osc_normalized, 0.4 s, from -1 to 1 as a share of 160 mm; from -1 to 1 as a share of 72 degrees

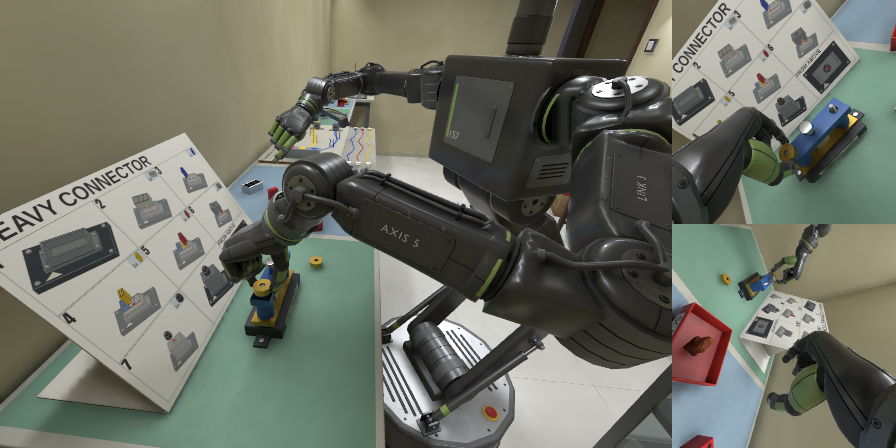R 471 -256 175, 58 -5 -81, 32 93 17, 33, tips 15 13 124, 15 80 126, 6 43 74, -10 40 66, -22 39 60. L 555 148 100, 2 0 -100, -79 62 -2, 13, tips 17 -28 124, 16 -65 125, 7 -45 62, -10 -43 56, -22 -41 51. Base. Camera 553 530 427, -26 -82 -51, -96 28 2

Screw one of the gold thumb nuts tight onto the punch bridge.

[-0.002, -0.001, 0.001, 0.000, 0.000, 0.000, 0.30, 0.000, 0.000, 0.000, 0.000, 0.000, 0.000, 0.000, 0.000, 0.000, 0.000, 0.000, 0.000, 0.000, 0.000, 0.000, -0.002, 0.003, -0.008, 0.014, -0.003, -0.508, 1.00, -0.012, 0.000, -0.003, 0.000, 0.000, 0.000, 0.000, 0.000, 0.000, 0.000, 0.000, 0.000, 0.000, 0.000, 0.000, 0.000, 0.000, 0.000]
